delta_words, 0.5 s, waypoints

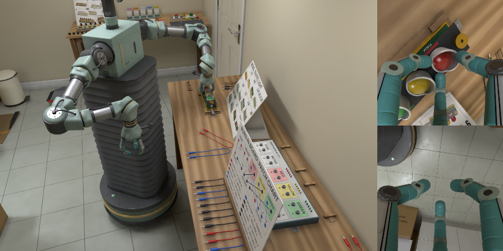R -290 909 1078, -2 100 -1, -9 -1 -100, 35, tips 0 -25 147, 22 13 147, -22 13 147. L 77 936 1693, 0 89 46, 0 -46 89, 36, tips 0 34 147, 19 -12 145, -19 -10 148. Base. Camera 1016, -2 58 81, 100 4 0

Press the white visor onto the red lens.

R right 0 close 1i500500500m500500500 L right 1 up 10 near 2 tipaway 0 close 1t500499500i500501501m499500500 B500500500
